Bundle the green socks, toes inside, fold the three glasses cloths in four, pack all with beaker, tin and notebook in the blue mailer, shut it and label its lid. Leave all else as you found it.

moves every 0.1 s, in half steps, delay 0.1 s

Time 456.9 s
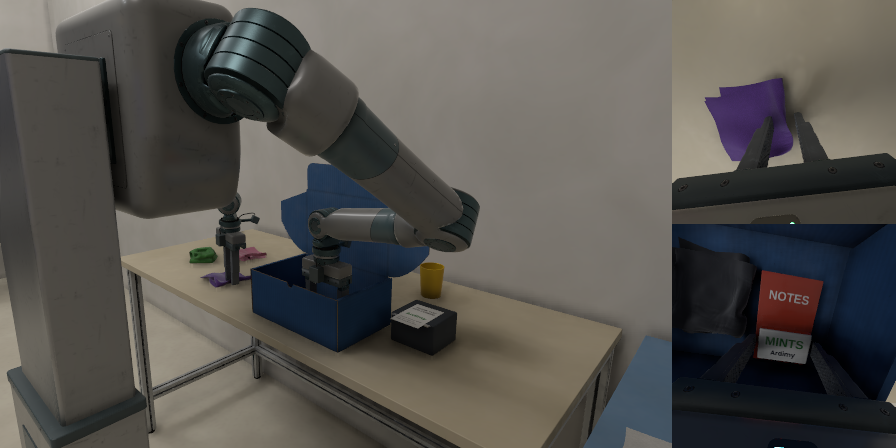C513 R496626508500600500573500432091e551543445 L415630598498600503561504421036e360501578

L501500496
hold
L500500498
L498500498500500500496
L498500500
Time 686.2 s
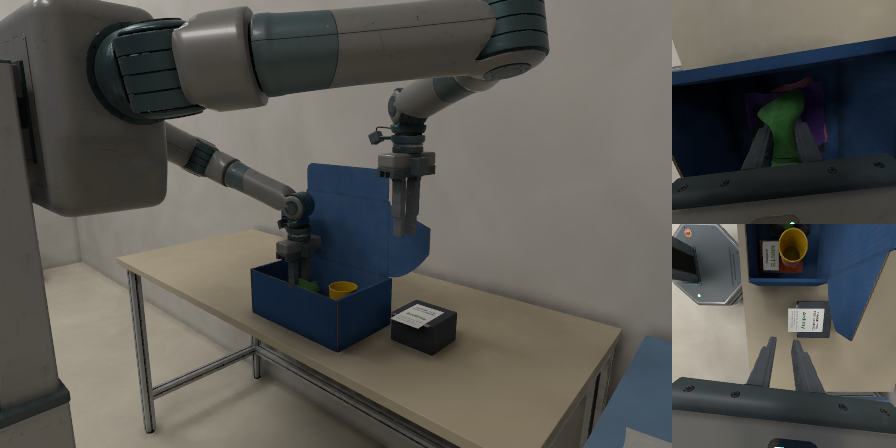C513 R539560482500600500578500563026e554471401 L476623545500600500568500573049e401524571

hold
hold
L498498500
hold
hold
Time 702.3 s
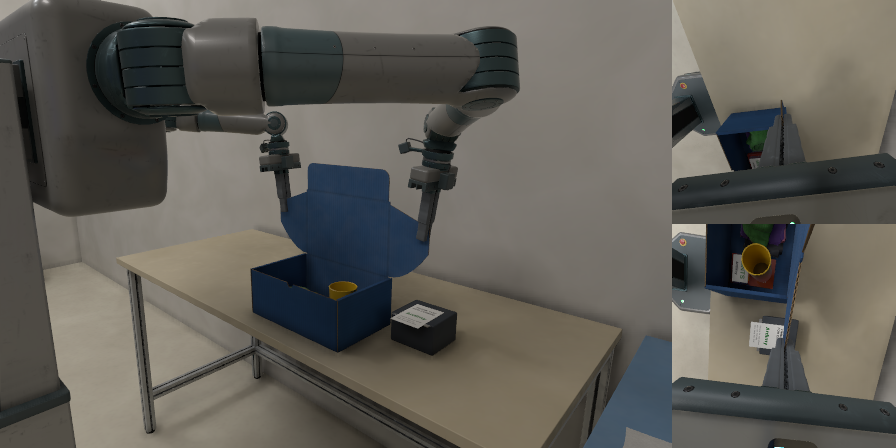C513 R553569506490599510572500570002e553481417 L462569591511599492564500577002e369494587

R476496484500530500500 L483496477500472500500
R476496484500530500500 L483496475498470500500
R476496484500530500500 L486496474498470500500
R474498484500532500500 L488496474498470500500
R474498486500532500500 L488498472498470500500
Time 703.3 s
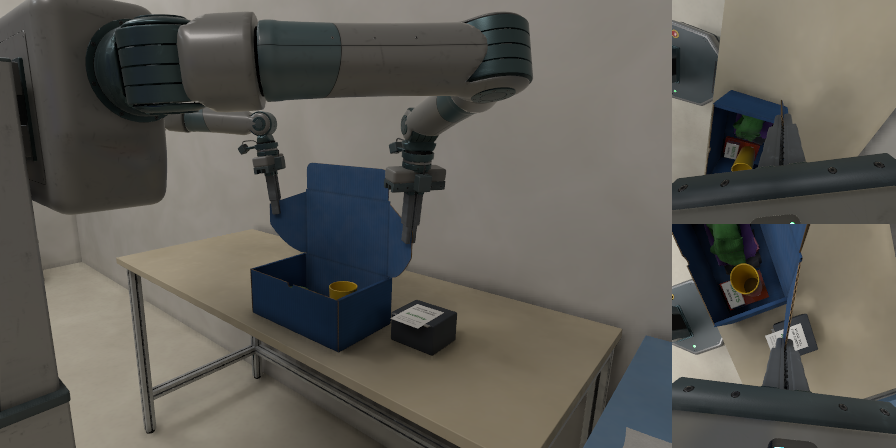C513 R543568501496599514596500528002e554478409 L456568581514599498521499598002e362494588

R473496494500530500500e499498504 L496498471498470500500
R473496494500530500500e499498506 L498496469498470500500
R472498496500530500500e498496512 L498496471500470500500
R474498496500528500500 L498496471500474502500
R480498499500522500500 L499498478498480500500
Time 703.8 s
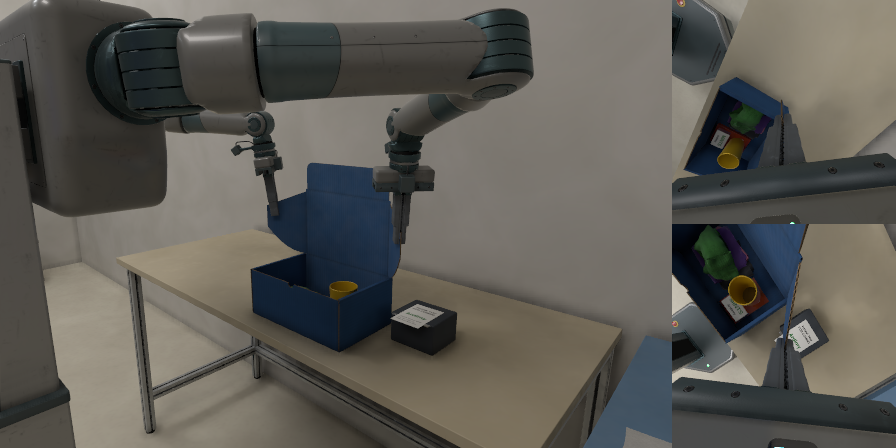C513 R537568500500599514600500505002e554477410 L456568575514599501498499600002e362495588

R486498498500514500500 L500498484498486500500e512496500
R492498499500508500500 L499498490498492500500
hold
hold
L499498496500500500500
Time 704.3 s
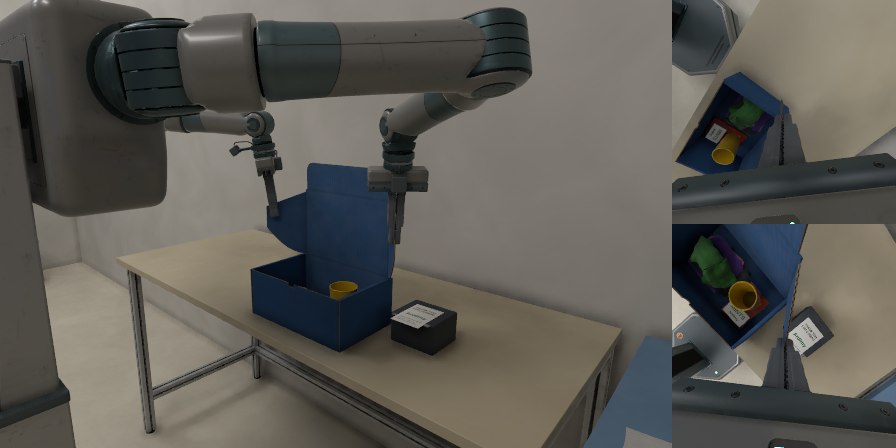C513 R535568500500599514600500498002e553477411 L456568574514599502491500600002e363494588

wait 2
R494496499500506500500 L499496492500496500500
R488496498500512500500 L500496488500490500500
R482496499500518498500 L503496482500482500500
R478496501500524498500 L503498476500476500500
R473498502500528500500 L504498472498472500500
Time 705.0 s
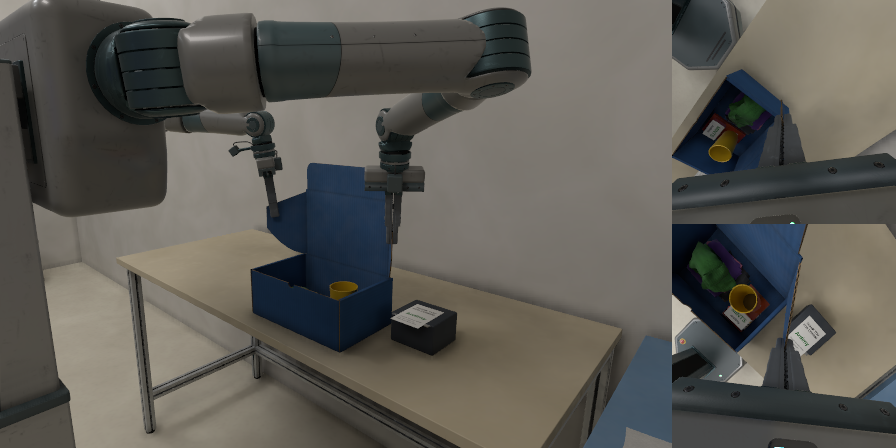C513 R533568500502599514599500488002e553477412 L456568571514599503481500598002e364495588

R473498504500532500500 L506498473498470500500
R471498506500532500500 L506498473500468500500
R473498506500532498500 L508498471500468500500
R473498506500530500500 L510496471500470500500
R475498506500530500500e493494531 L510496473500470500500
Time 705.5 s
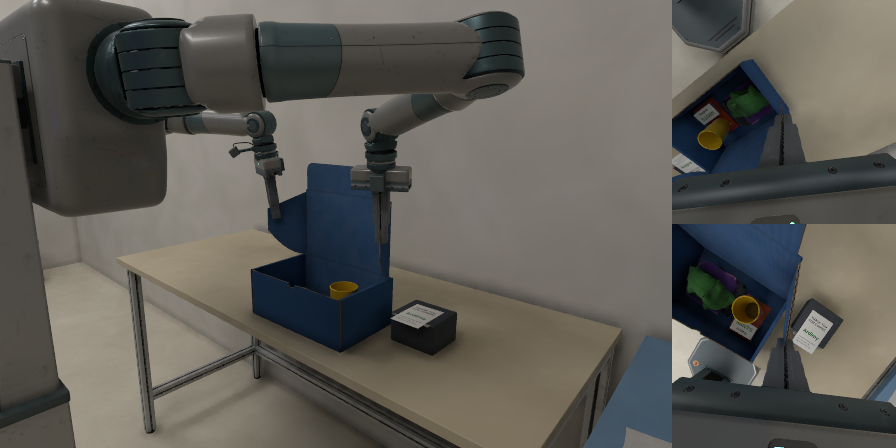C513 R527568501505599513593500464002e553477416 L458568566512599506458500591002e369496587

R474498510500532500500e493496535 L512496473498470500500
R474496510500532498500 L514498476498470498500
R476496513500532498500 L514496476500470498500
R476498513500530500500 L514498476500468498500
R478498513500530500500 L516498476500468500500e535498495
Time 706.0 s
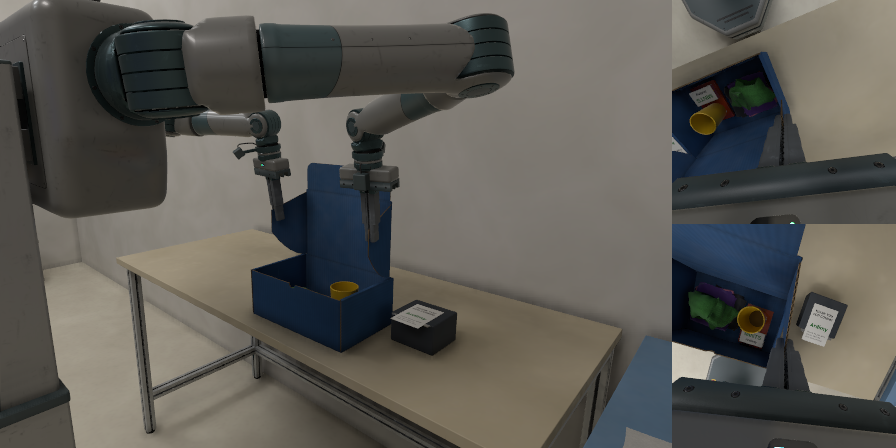C513 R522568504508599511582500442002e551476423 L461568561511599509437500578002e375498586

R478498515500530500500 L517498478500468500500e537500493
R480498515500530500500 L517496480500472500500
R482498514500528498500 L517496482500474498500
R486498510500522498500 L512496486500480498500
R489498508500516500500 L510496489500484498500
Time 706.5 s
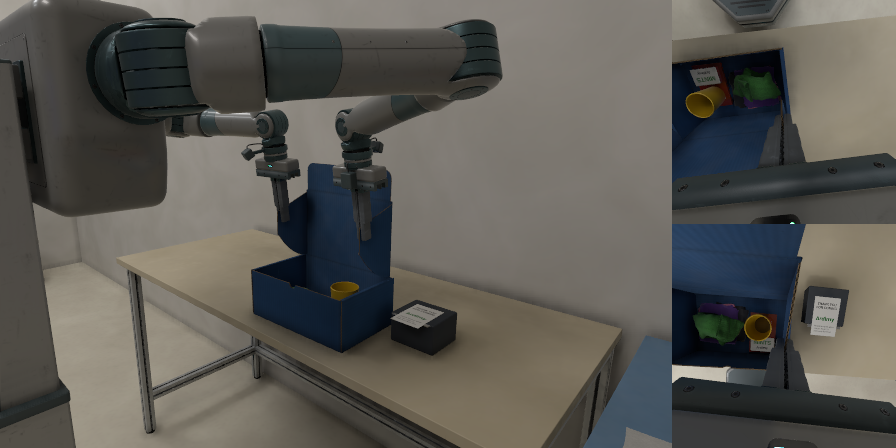C513 R518568508510599509567500426002e549477430 L465568557508599511422500562002e382498585

hold
hold
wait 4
R499498496
hold
hold
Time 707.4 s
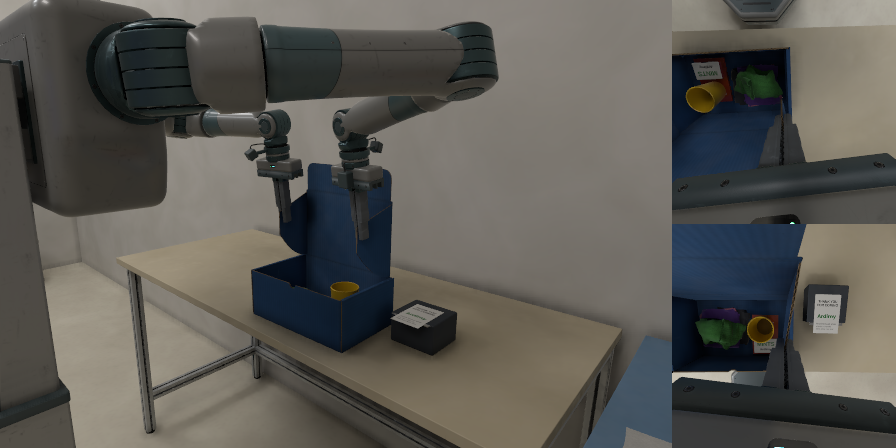C513 R517568508511599509565500424002e549477431 L466568556508599511419500559002e384498585

hold
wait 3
R495502495503502496500 L497500495503500496500
R493504493505502495500 L495504493505498495500
R490510488509502491500 L490508488507498491500
R488512486512500490500 L486512486510498489500
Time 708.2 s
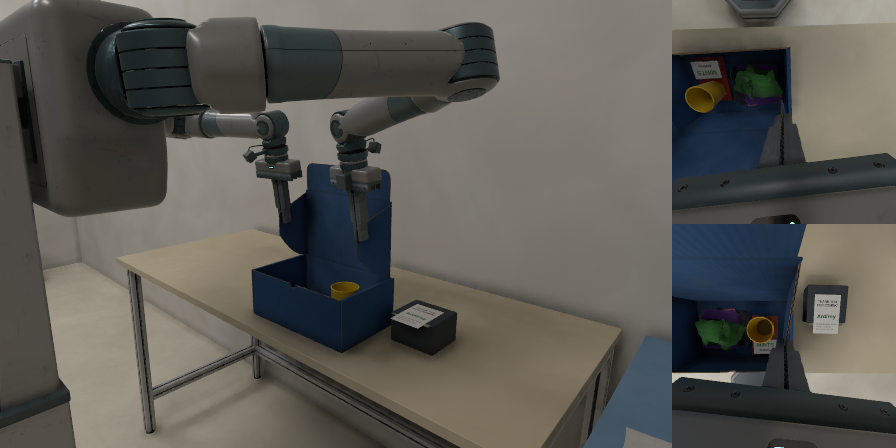C513 R517569507513598511564500423002e549477430 L465569556511598514419500559002e383499585

R486516486514500486500 L484514484512500488500
R484516486514500486500 L484516484514498486500
R486518486514502486500e500518502 L486516484514498486500
R486518486514502486500e499516504 L486518484512500486500
R486520484514502486500 L486520486512500486500
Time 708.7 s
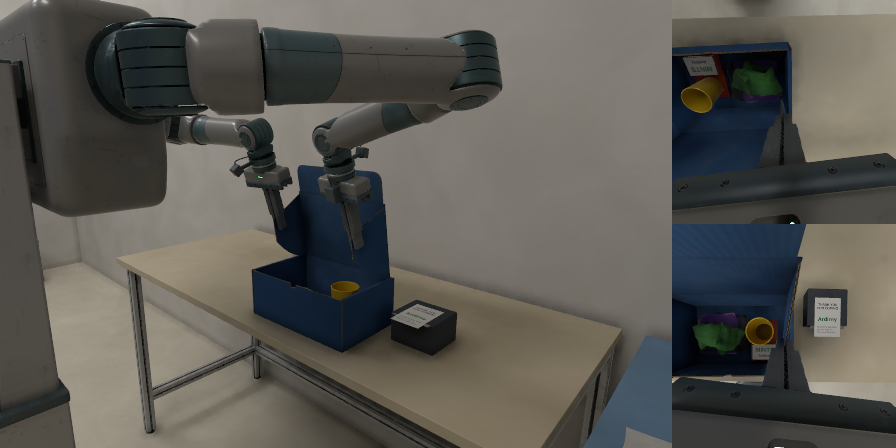C513 R514573505523595523564502423002e550481428 L463573552521595525419502559002e380504584

R486520486514500486500 L486520486512500486500
R488518486512500488500 L486518486512500488500
R488516488510500489500 L488518486510500489500e495522495
R489512490507500491500 L490514488507500491500e497516495
R491508493507500493500 L493510491505500493500e496512497
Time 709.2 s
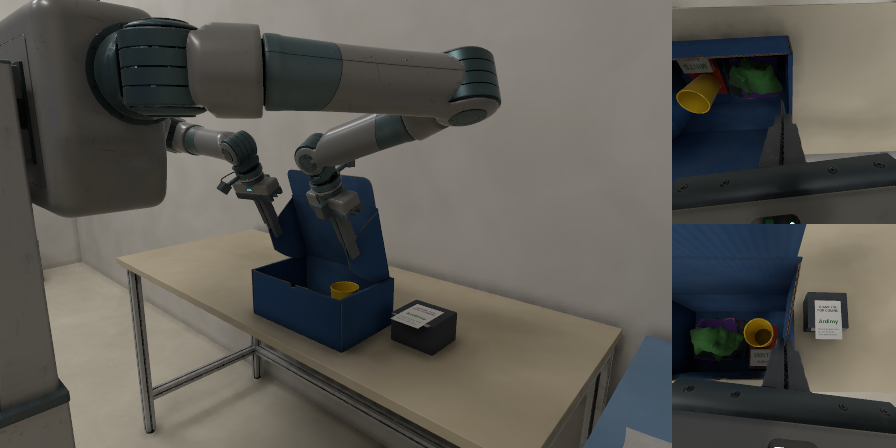C513 R511578502532589532565504424002e550487429 L460577550529589534420504559002e378509584

L495506493
hold
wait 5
R498496500
hold
hold
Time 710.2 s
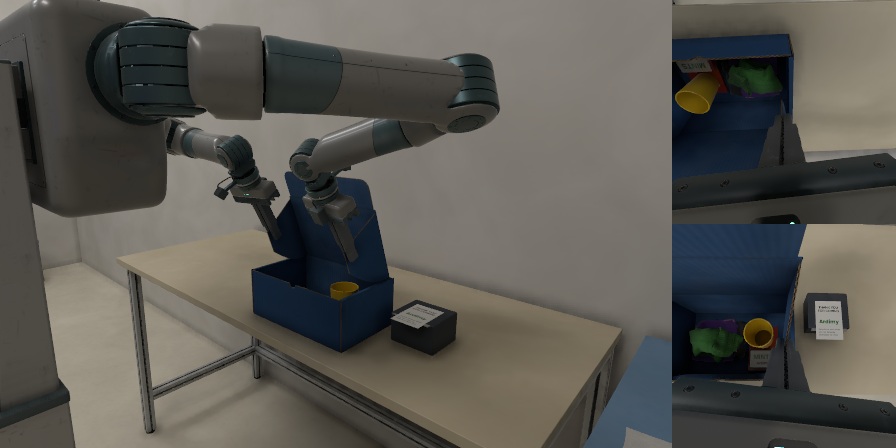C513 R511578502533588534565505424002e550489429 L460578550531588536420504559002e378510583

R497500495503500496500 L497504495503500496500
R495506493505500495500 L493508493505500493500
R495512491508500489500 L491516491510502489500
R494518489510498487500 L489522490512502488500
R492522487512498486500 L487526490514502486500
R492524487512500486500 L487528490514502486500
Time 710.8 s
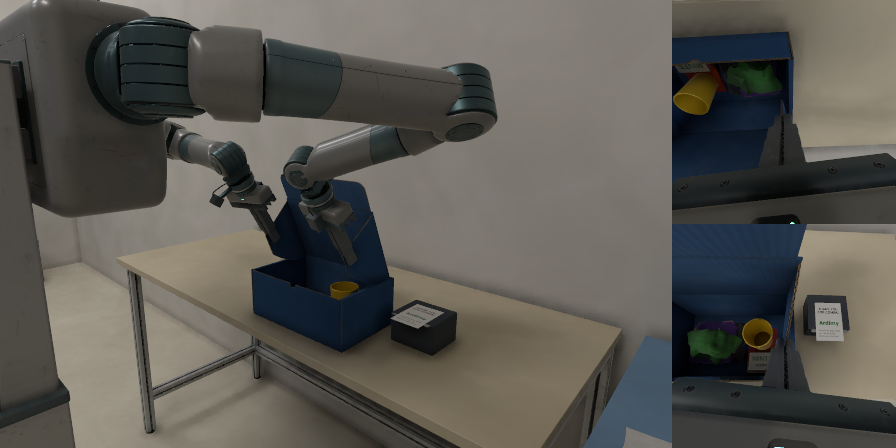C513 R510581501539584539566505425002e549495429 L459581549536584541420505560002e377516582

R492526487514500486500e488544512 L488528488514502486500
R492526489514500486500e488544512 L490530488514500484500
R491526491514500486500 L492530489514500484500
R491526493514502486500 L491530491512500486500
R493524493512502486500 L493530493512500486500e494534485
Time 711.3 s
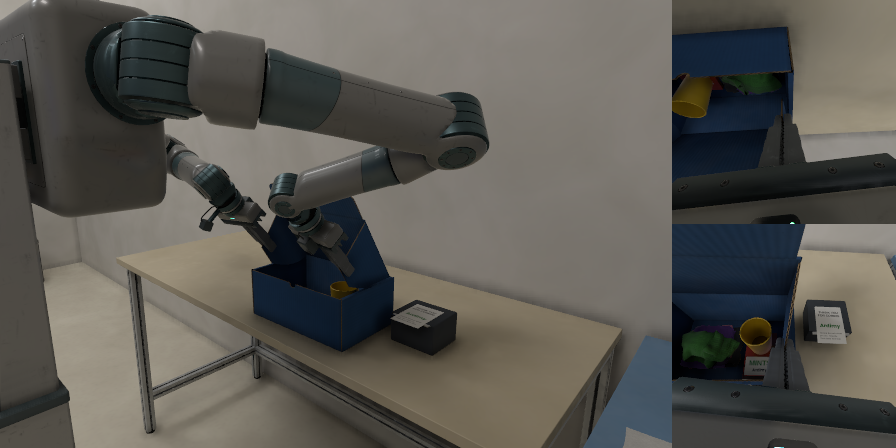C513 R509587498548573549567506426002e546507431 L457587547546573551421506561003e375526578

R495522493512502488500 L493528493512500488500e494532487
R495518493507500491500 L495522495508500489500e495524489
R497514495505502495500 L495516495505500493500e495518493
R497506495 L497510495e494508497
hold
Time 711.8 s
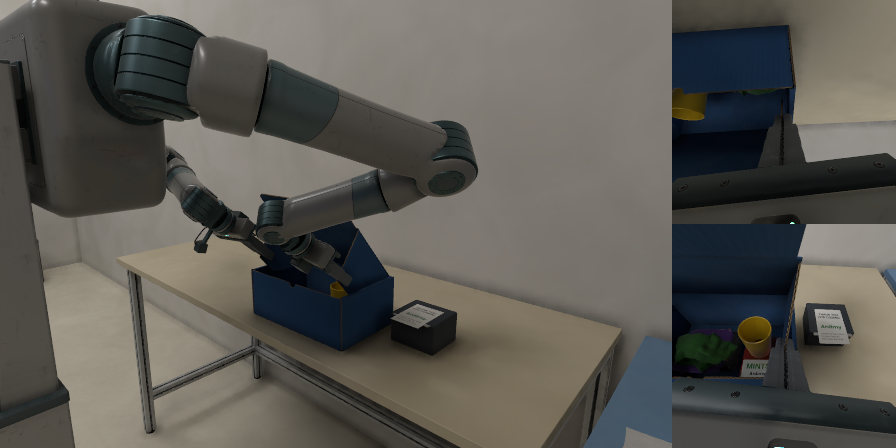C513 R508592498554564555567507426002e544515432 L456592546551564557422507562003e375531576

R498500498498500500500
hold
hold
R498498498
L498498500500500500500
hold
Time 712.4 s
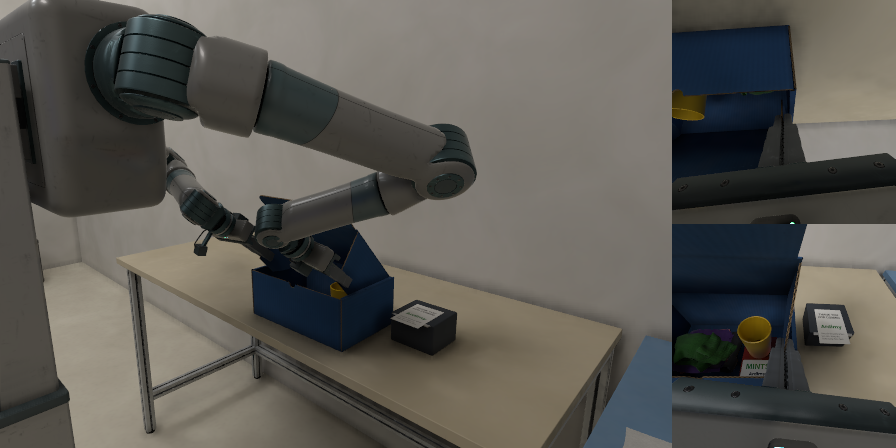C513 R508592497554563556568507427002e544515432 L456592546551563558422507562003e375532576

hold
hold
L498498498500500500500
hold
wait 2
L498500500500500498512
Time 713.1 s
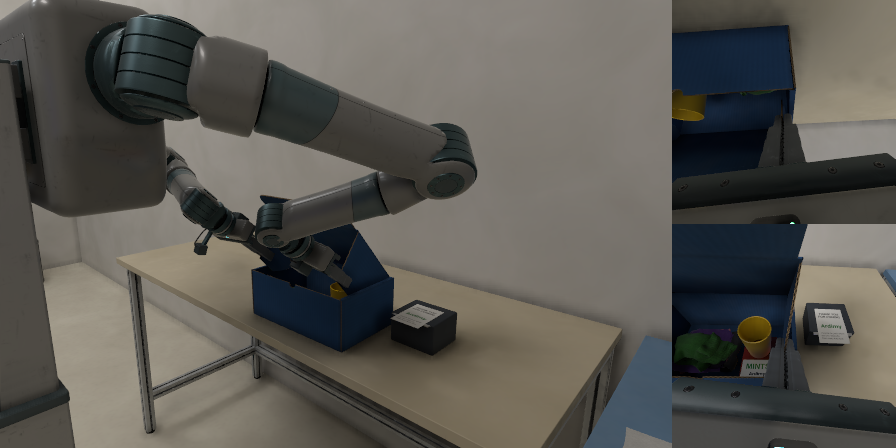C513 R508592497553564555568507427002e544515432 L456592546551564558422506562002e376531576

hold
L498498500
hold
hold
hold
hold
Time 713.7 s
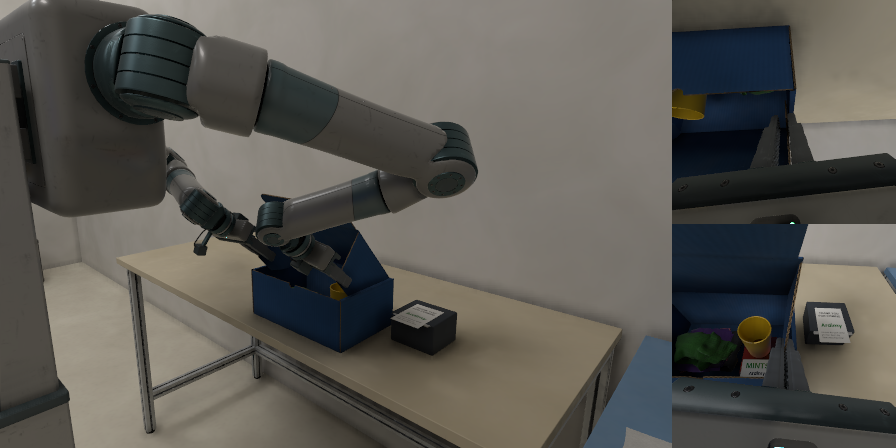C513 R508592497553565555567507427002e544515432 L456592546551564558422507562015e375532576

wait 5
L488500486500502498500
L475502474503502494500
L454500457510502489500e486538482
L436496452514502486505
L430492480514502488500e444538484
L435490519509500493504e415508504
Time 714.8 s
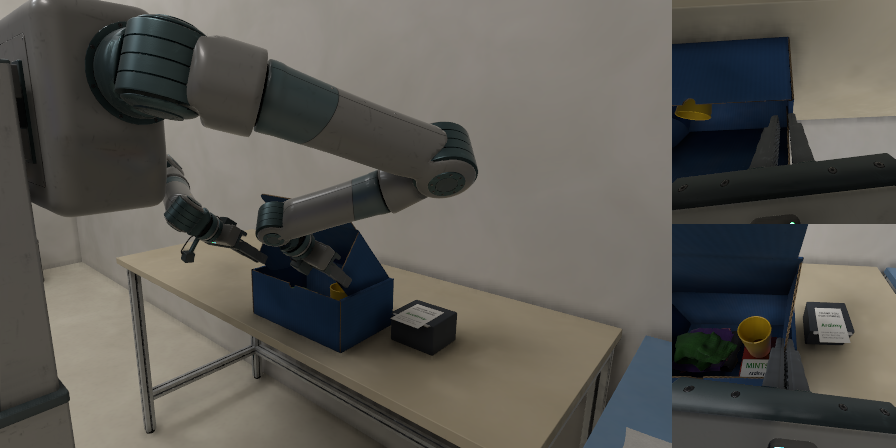C513 R508592497553565555567507427002e544515432 L448592539556557560423508564020e370539572

L446488553505506507500e409458529
R498498500500502498500 L460484569501512520505e423418545
L479480576502518531500e444392553
L493478576501520535505e461384549
L502474567499520536500
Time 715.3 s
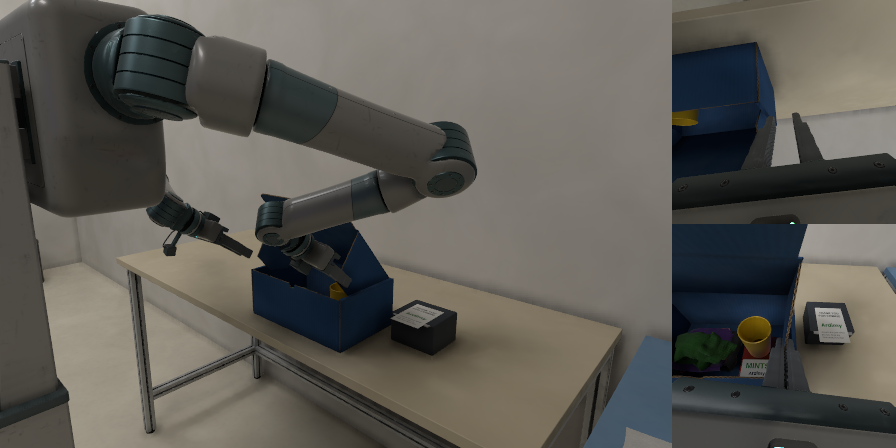C513 R507592497553565555567507426002e544515432 L438589552554561558428498570034e354523580

L506470555497522536505
L508466544495524534500
L507462535493526531505
L506458531493526531500
L506456529493526533505
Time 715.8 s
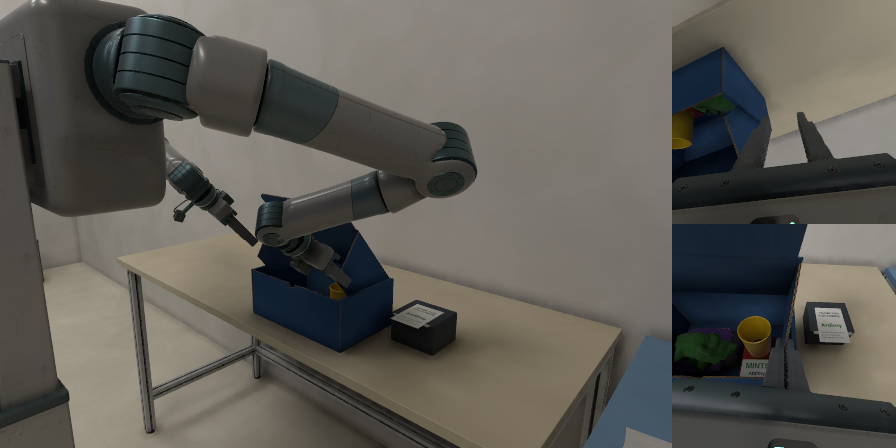C513 R508592497553565555567507426002e544515432 L440582563546576546445483582044e350501586

L506454525493526533500e508402511
L505452521493526533506
L502450514493526531500
L501448508493526531505
L500448502494528529500
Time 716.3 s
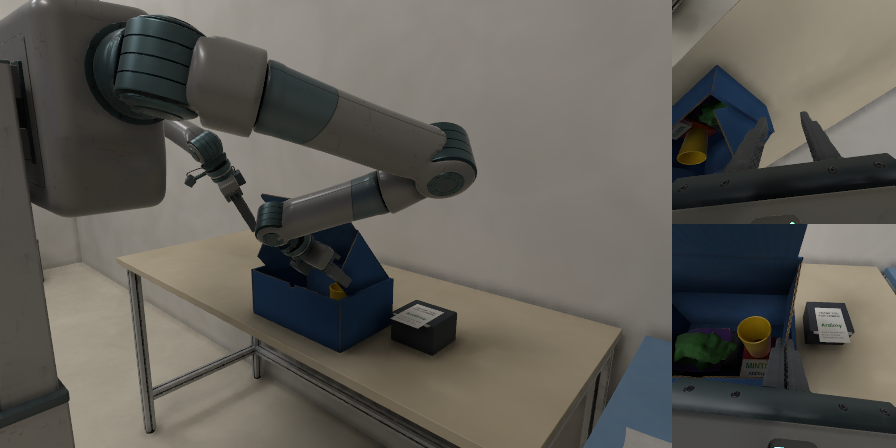C513 R508592497553565555567507426002e544515432 L441572569534588534468476592060e351481588

L499446496494532525504
L499444492495534523500
L499440490495536521505e509438493
L502438488495536521500e515436492
L502438486495536521505e520440491
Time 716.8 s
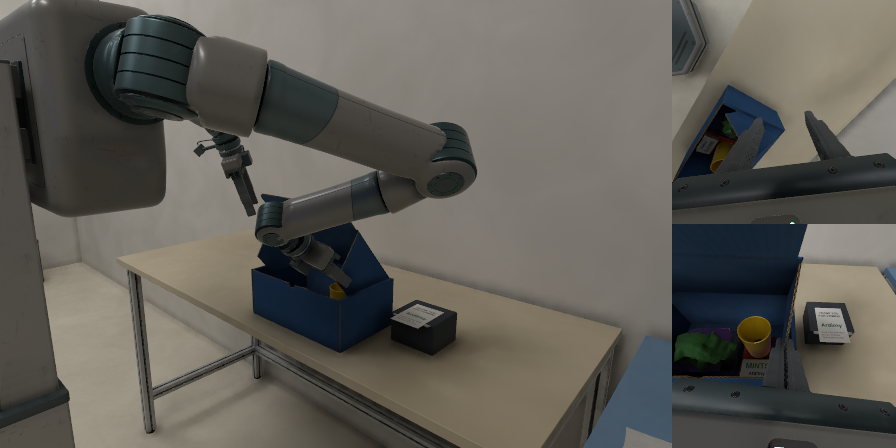C513 R508592497553565555567507426002e544515432 L441560568523595523498477597069e353466587

L505442482495536520500e524444489
L507444481495536520505e525456492
L509450481495538520500e529460492
L511456477495538520503
L522462471498538516500
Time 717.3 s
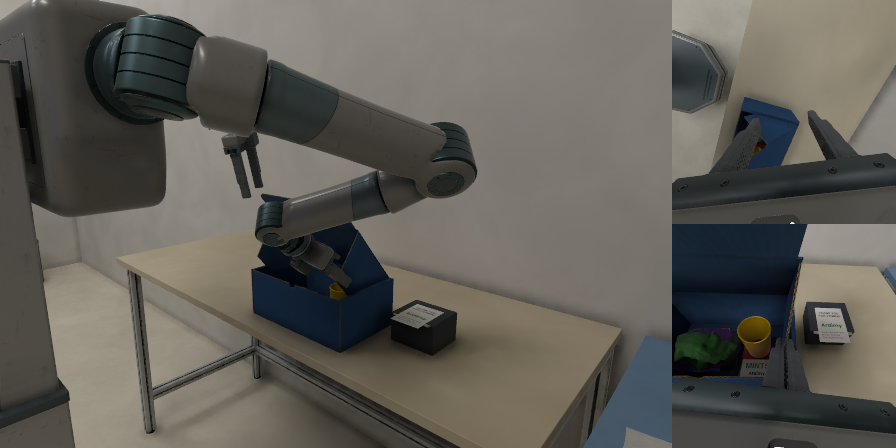C513 R508592497553565555567507426002e544515432 L443547565514598514529483594082e358456585

L536464461498540512500
L550470447499540510500
L563474438499540510505
L570482433499536510500e604480481
L574488434499530508500e604484477
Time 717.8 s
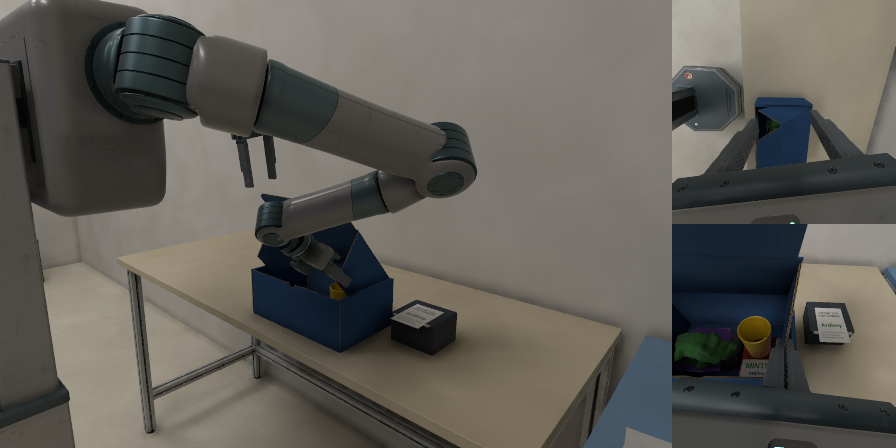C513 R507592497553565555567507426002e544515432 L453541555507599509557488581087e376450582

L574500438499520504500e603494474
L575510442498510502500e599504474
L572518448
L569518453498500500500
L554516463
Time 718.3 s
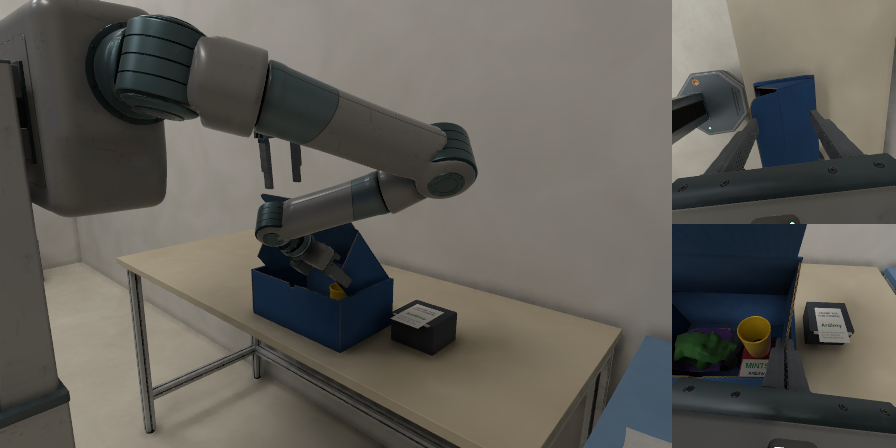C513 R508592497553565555567507426002e544515432 L470542542505600507567492574087e397450576

L538510473
L518506484
hold
hold
hold
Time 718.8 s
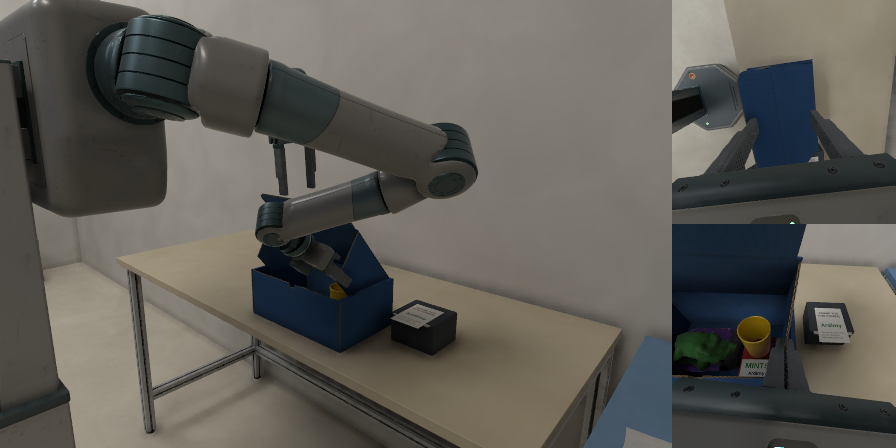C513 R508592497553565555567507426002e544515432 L477544538505600507567492574087e403451574

L496504497
L496510497
L492520499
L490528499
L488534496
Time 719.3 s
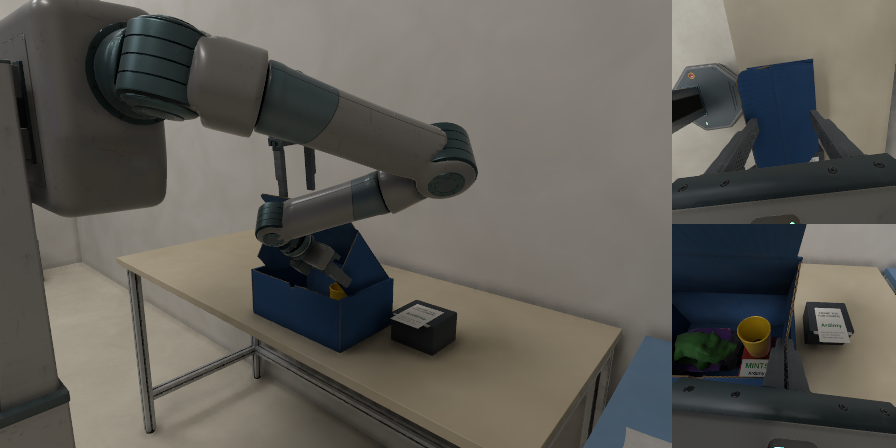C513 R508592497553565555567507426002e544515432 L476547537505600507567492574087e403453575

L489538494500502498500
L489540492
L489542492e508524503
L491542493e510520501
L491540495e510522501
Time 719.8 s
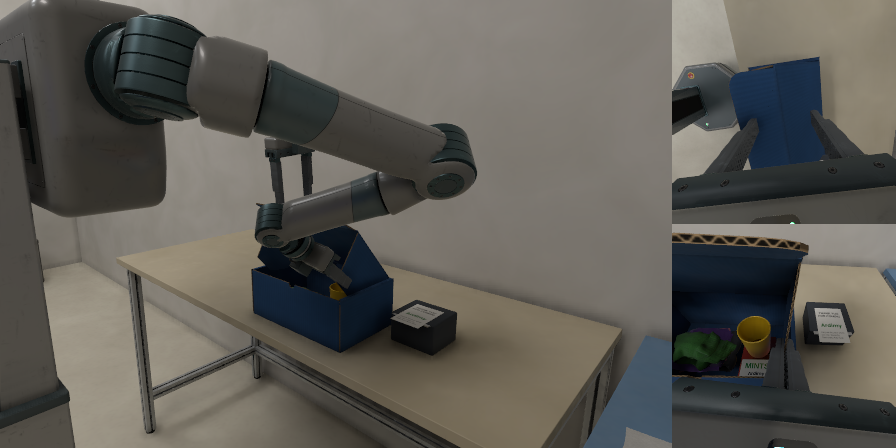C513 R508592497553564555567507427002e544515432 L474554536505600506567492574087e404458575

L492532497502500498500e508518501
L494524499
hold
hold
hold
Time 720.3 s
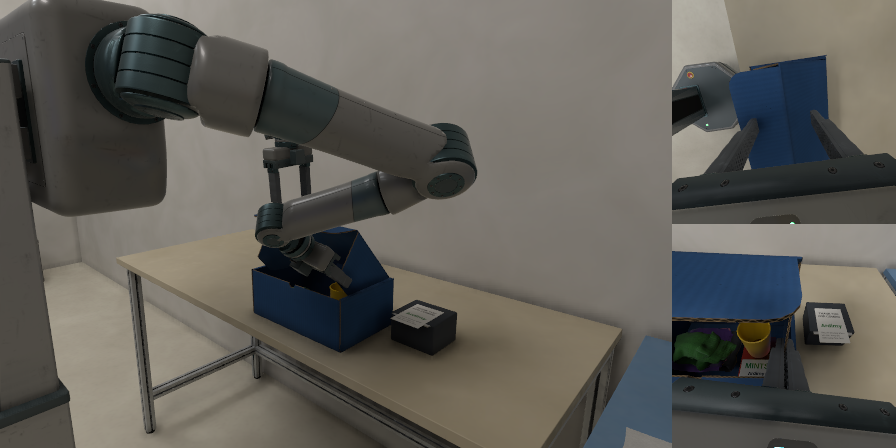C513 R508592497553564555567507427002e544515432 L473559535505600505567493574087e405460576

hold
L498510502
L498518502
L498528502
L499536504505500497494
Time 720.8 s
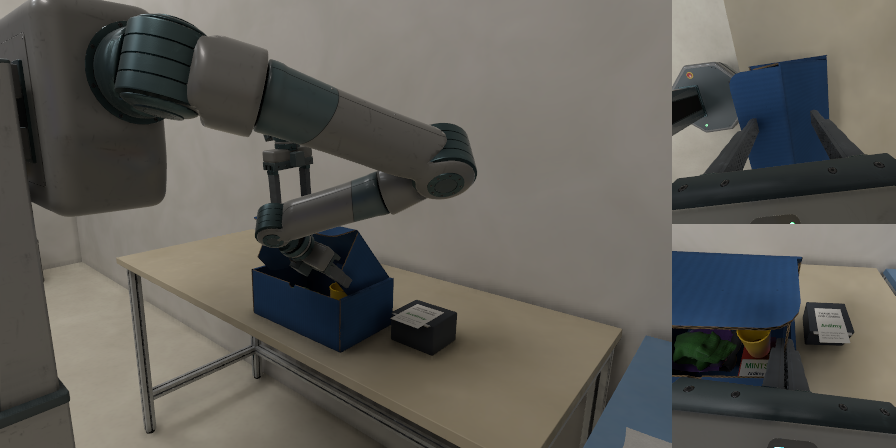C513 R508592497553564555567507427002e544515432 L473561535505600505567492574087e405461576

L501542506
L505542509505500497494
L506540511502500498500
L510536514502500500497
L508528513
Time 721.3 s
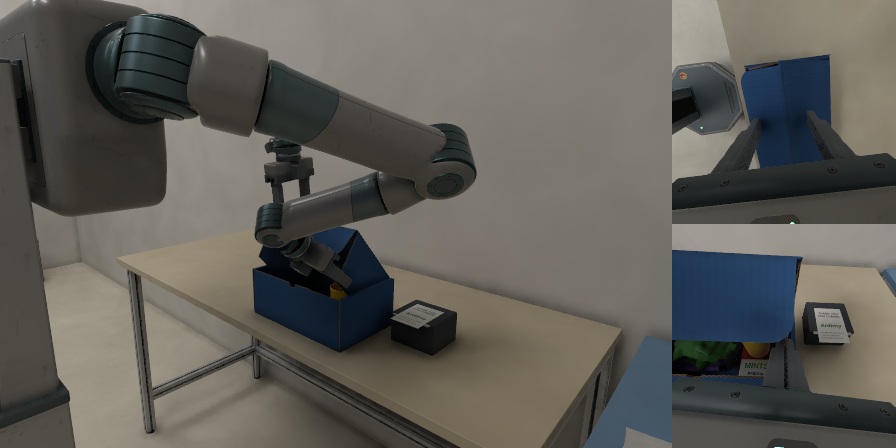C513 R508592497554564555567507426002e544515432 L475569537506600507567491574072e407467576

L506520511
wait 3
L500502502
hold
hold
L500502502500500498497
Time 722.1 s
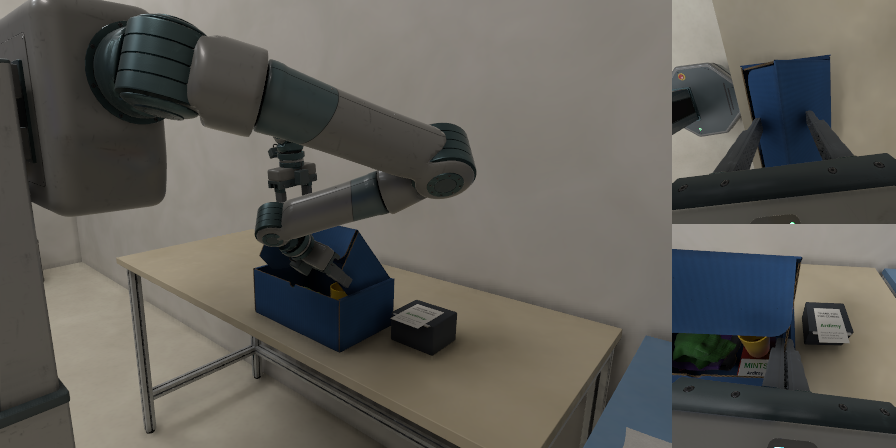C513 R508592497554565554567507426002e544515433 L476572538506600507567491574072e408469576

hold
L501500504502502498493
L503500505502504498490
hold
L500502502500502498500
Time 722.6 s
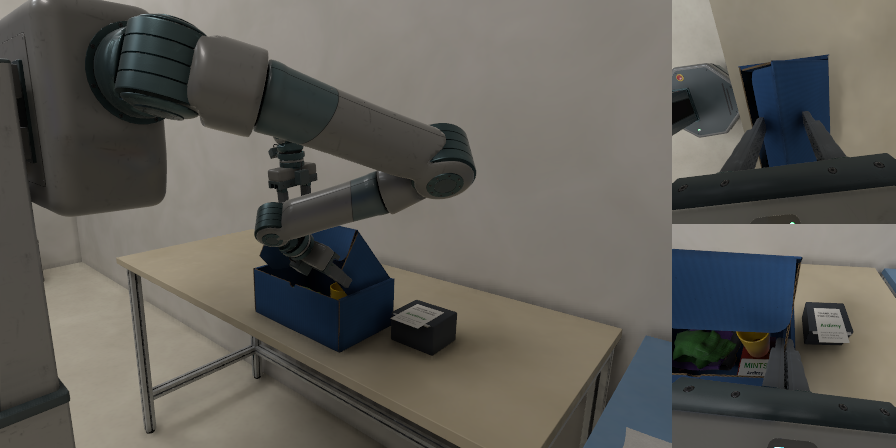C513 R508592497554565554567507426002e544515433 L476572538506600507568490572061e408469576

hold
hold
hold
hold
R498498500500500500500 L498498500
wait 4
R498498500500500500512
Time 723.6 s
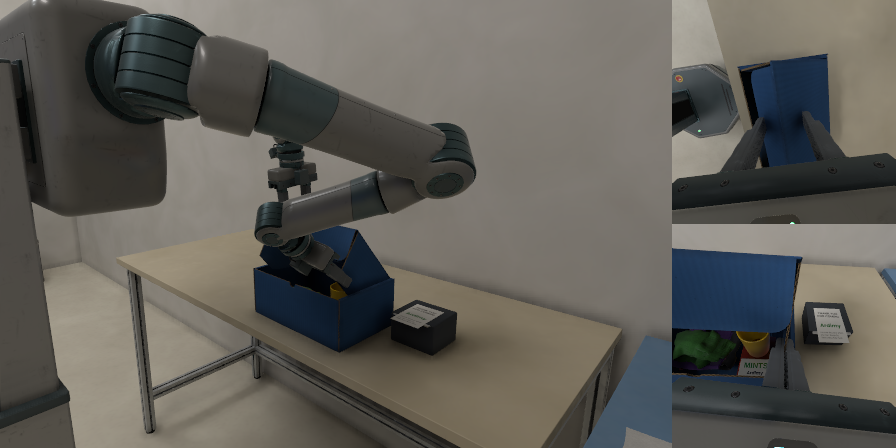C513 R508592497554565554567506426002e544515433 L476572538507600507569490572061e407469576

hold
hold
L498500500
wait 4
R498500500
R498502500
hold
hold
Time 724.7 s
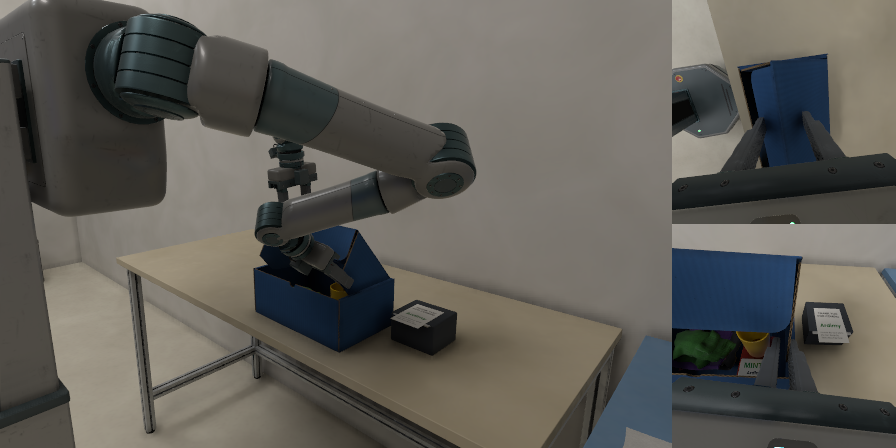C513 R508592497554565554567506426014e544515433 L476572538507600507569490572061e407469576

hold
hold
R489496492505500497500e498522488
R481494481507498495500e492546471
R467490461512498490500e485576453
R461490446514498488503e478590440
